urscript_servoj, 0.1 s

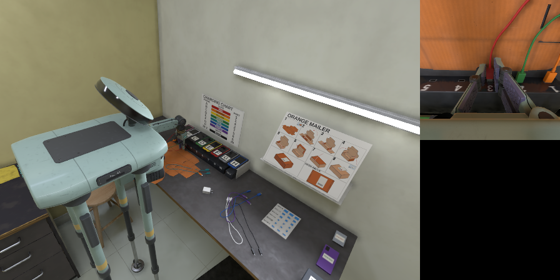R joints -79 90 90 87 -90 -85 -8, 711 335 795, 9 0 -100, -1 100 0, 15. Torso joints 619. Base. Camera -204 -777 1808, 63 56 -55, 70 -71 8
servoj([-1.3840, 1.5706, 1.5646, 1.5118, -1.5626, -1.4876, -0.1377])
rq_move(223)
set_torso([0.619])
set_base([0.000, 0.000, 0.0000])

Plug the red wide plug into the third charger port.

servoj([-1.3630, 1.5694, 1.5621, 1.4850, -1.5598, -1.4879, -0.1316])
rq_move(255)
set_base([0.000, 0.000, -0.0001])
